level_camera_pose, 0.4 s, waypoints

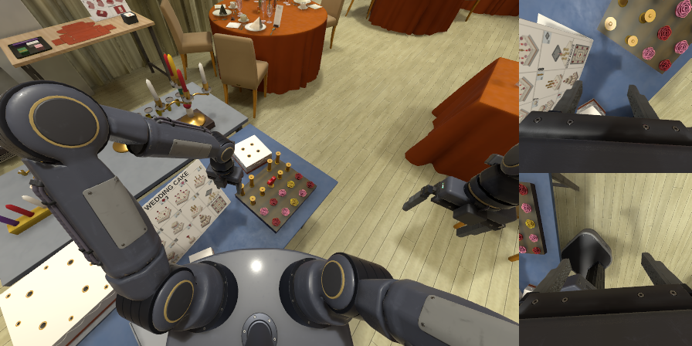R 430 448 167, 0 100 0, 84 0 -55, 110. L -113 611 345, 0 100 -1, 96 0 -28, 70. Base. Head -1 56. Camera 829, 0 83 56, 100 0 0
R608612292500600500584500445110 L472653336500600499596500472070 B500500500 E500500

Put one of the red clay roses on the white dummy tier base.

L501677343500600500586500450049
